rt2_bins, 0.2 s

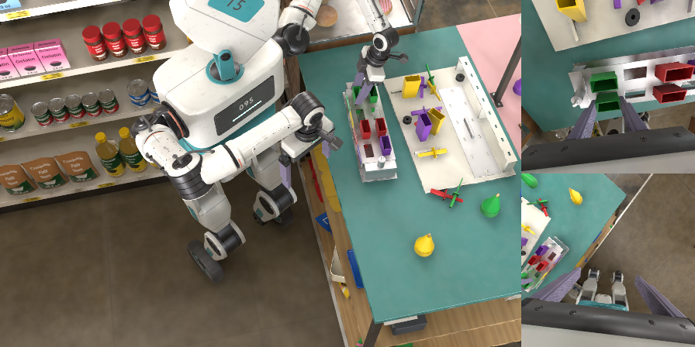R 373 14 367, 0 0 -100, 0 -100 0, 128. L 156 444 93, -14 -22 -97, 83 -56 1, 51. Base. Camera 964 -540 1728, -42 29 -86, 64 76 -6

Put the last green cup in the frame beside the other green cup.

0 128 128 128 128 128 128 0 128 128 127 128 128 128 124 128 128 128
